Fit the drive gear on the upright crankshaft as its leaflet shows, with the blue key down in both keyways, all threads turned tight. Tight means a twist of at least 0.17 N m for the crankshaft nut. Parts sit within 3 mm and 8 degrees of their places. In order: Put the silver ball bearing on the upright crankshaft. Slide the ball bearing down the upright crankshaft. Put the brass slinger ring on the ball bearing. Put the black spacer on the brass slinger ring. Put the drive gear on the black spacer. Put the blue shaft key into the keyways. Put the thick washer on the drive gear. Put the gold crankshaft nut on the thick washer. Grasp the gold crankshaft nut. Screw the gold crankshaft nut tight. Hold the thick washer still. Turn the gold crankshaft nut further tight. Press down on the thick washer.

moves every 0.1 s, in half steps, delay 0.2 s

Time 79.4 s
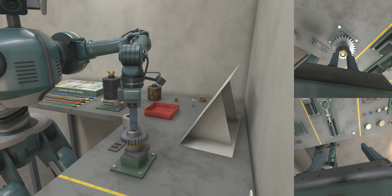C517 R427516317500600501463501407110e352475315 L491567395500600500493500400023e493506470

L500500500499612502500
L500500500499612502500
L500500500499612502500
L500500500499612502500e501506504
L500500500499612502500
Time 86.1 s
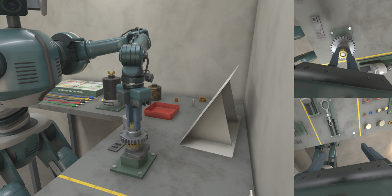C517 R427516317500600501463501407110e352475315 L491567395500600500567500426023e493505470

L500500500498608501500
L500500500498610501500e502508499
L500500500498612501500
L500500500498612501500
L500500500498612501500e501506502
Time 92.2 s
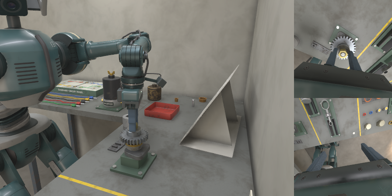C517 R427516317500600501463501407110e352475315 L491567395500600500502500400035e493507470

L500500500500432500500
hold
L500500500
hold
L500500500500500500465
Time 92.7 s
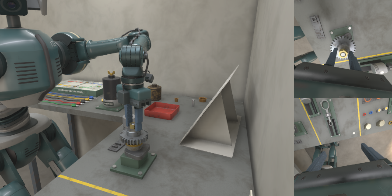C517 R427516317500600501463501407110e352475315 L491567395500600500567500425035e493505470

L500500500
hold
hold
L500500500500508500500
L500500500500546500500e499498498
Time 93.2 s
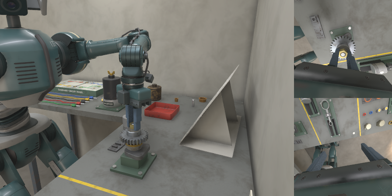C517 R427516317500600501463501407110e352475315 L491567395500600500567500425023e493505470

L500500500500586500500
L500500500500606500500
L500500500500610500500
L500500500498612501500e501506498
L500500500498612501500
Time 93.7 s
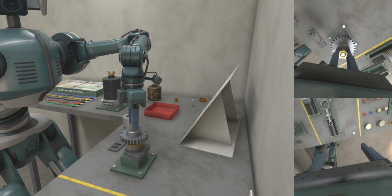C517 R427516317500600501463501407110e352475315 L491567395500600500522500402023e493507470

L500500500498612501500
L500500500498612501500
L500500500499612502500e501506502
L500500500499612502500
L500500500498612501500
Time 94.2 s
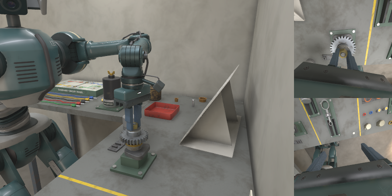C517 R427516317500600501463501407110e352475315 L491567395500600500429500429023e493509470

L500500500499612502500
L500500500499612502500e501504502
L500500500499612502500
L500500500499612502500
L500500500499612502500e501506504
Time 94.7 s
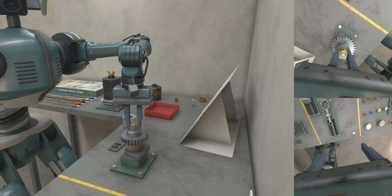C517 R427516317500600501463501407110e352475315 L491567395500600500403500522023e494511470

L500500500499612502500
L500500500501612502500
L500500500501612502500e500504500
L500500500499612502500
L500500500499612502500
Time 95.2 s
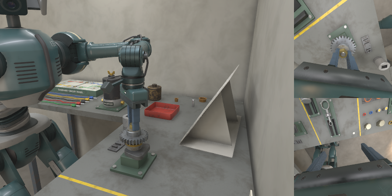C517 R427516317500600501463501407110e352475315 L491567395500600500467500594023e494512470

L500500500500612500500e501506502
L500502500500612500500
L500502500501612502500e500500500
L500502500499612502500
L500502500499606502500
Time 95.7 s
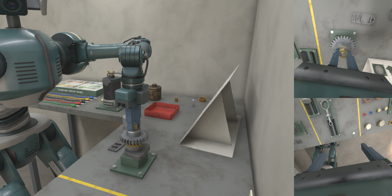C517 R427516317500600501463501407110e352475315 L491567395501600500562500579023e494514470

L500502500500568500500
hold
hold
hold
L501502502500500500512
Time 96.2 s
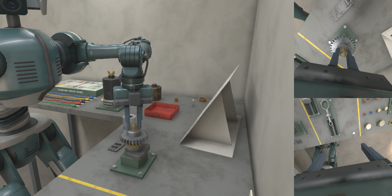C517 R427516317500600501463501407110e352475315 L491567395501600500598499520023e494514470

hold
hold
hold
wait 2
L500500500501476502500
L500502500500434500500e499494498
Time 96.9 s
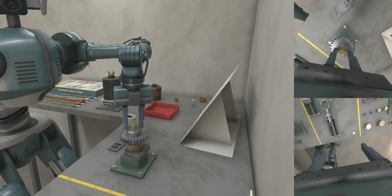C517 R427516317500600501463501407110e352475315 L491567395501600500598499520035e494514470

L500502500500402500500
L500502500500390500500
L500502500500388500500e499494498
L500502500502388499500
L500502500502388499500
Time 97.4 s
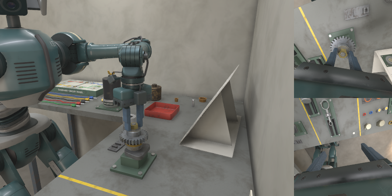C517 R427516317500600501463501407110e352475315 L491567395500600500569500572035e494514471

L500502500500388500500
L500502500500388500500e499492498
L500502500500388500500
L500502500502388499500
L501502502501388502500e500496500
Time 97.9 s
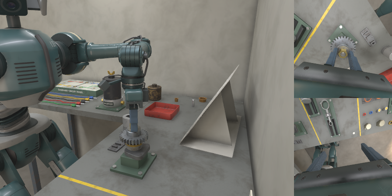C517 R427516317500600501463501407110e352475315 L491567395500600500476500597035e494512470

L502502501501388502500
L502502501502388499500
L500502500502388499500e499494496
L500502500502388499500
L500502500500388500500
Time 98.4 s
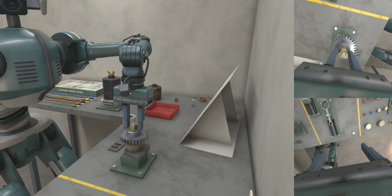C517 R427516317500600501463501407110e352475315 L491567395500600500405500531035e494511470

L500502500500390500500e499494498
L500502500500388500500
L500502500501388502500e498486501
L500502500501388502500
L501502502502388499500
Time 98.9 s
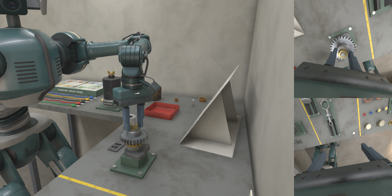C517 R427516317500600501463501407110e352475315 L491567395500600500423500437035e493509470

L500502500502388499500
L500502500500388500500e499494498
L500502500500388500500
L501502502500388500500e498488501
L501502502500414500500
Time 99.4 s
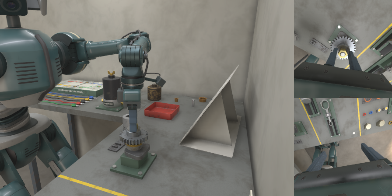C517 R427516317500600501463501407110e352475315 L490567395500600500512500401035e493507470

L500502500500456500500
hold
hold
hold
L500502500501500502465
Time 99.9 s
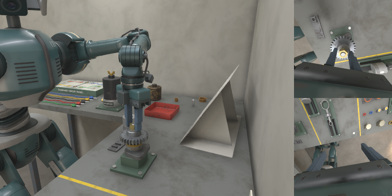C517 R427516317500600501463501407110e352475315 L490567395500600499566499425035e493505470

hold
L500502500
hold
L500502500500526500500
L500502500500568500500
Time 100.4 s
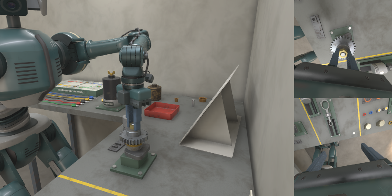C517 R427516317500600501463501407110e352475315 L491567395500600500567500426023e493505470

L500502500500598500500e501508498
L500502500500610500500
L500502500498612501500
L500502500498612501500e501506504
L500502500498612501500
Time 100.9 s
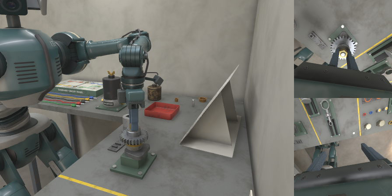C517 R427516317500600501463501407110e352475315 L491567395500600500514500401023e493507470

L500502500498612501500
L500502500499612502500
L500502500499612502500e501506504
L500502500499612502500
L500502500499612502500
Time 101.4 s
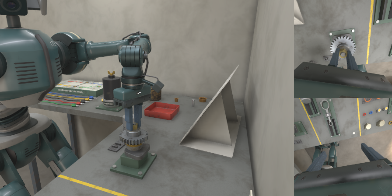C517 R427516317500600501463501407110e352475315 L491567395500600500424500435023e493509470

L500502500499610502500
L500502500499610502500e501504502
L500502500499610502500
L500502500499610502500
L500504500499610502500
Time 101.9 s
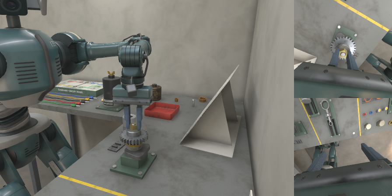C517 R427516317500600501463501407110e352475315 L491567395500600500404500528023e494511470

L500504500499610502500e501504502
L500504500501610502500
L500504500501610502500
L500504500501610502500
L500504500501610502500e501506502
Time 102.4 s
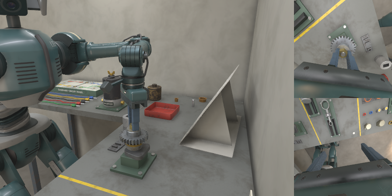C517 R427516317500600501463501407110e352475315 L491567395500600500471500596023e494512470

L500504500501600502500
L500504500501580502500
L500504500500554500500
L500504500500526500500
L500504500500510500500
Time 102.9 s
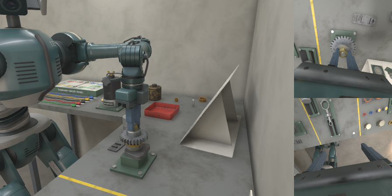C517 R427516317500600501463501407110e352475315 L491567395500600500555500583023e494514470

hold
hold
L500504500500504500522
L500502500
hold
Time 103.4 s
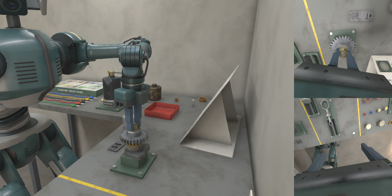C517 R427516317500600501463501407110e352475315 L491567395500600500564500577023e494514470

hold
hold
hold
hold
hold
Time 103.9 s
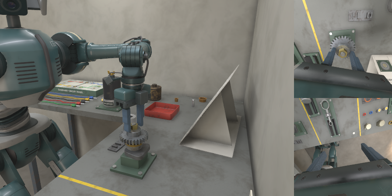C517 R427516317500600501463501407110e352475315 L491568395500600500565500576045e494514470

L501484502
L499460504
L496440524e500464521
L490434553
L486432573
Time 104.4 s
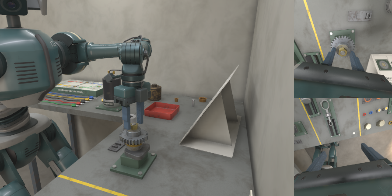C517 R427516317500600501463501407110e352475315 L491564395500600500565500576045e494512471

L482436582
L484444575
L487454562
L493470540
L497486518
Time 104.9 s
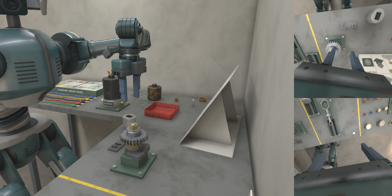C517 R427516317500600501463501407110e352475315 L487547413501600499565500576045e493504487

hold
hold
hold
hold
hold
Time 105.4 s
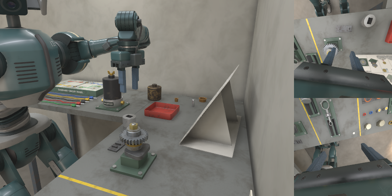C517 R427516317500600501463501407110e352475315 L486543418500600500565500576045e493503492

hold
hold
hold
hold
hold
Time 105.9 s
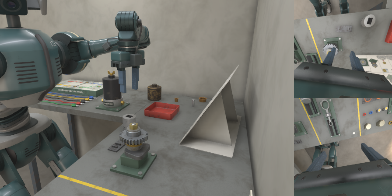C517 R427516317500600501463501407110e352475315 L486543418500600500565500576045e493503491

done
